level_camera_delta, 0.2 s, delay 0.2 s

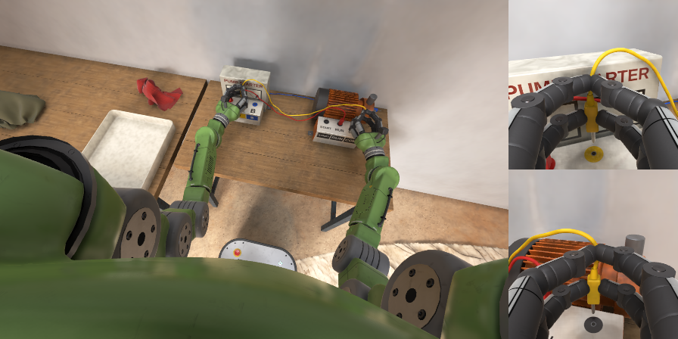R 404 611 507, -2 0 100, 100 -3 2, 0, tips 18 -2 146, 18 7 147, -18 11 145, -18 -11 145. L -53 620 640, 45 -2 89, 89 8 -45, 0, tips 18 2 146, 18 -7 146, -18 -12 145, -18 10 145. Base. Camera 761, 0 91 42, 100 0 0

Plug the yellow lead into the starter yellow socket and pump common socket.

R501501502500500500500t501533476i500455463m500458470r500541470 L500500501t500467475i500544465m500543469r500458469
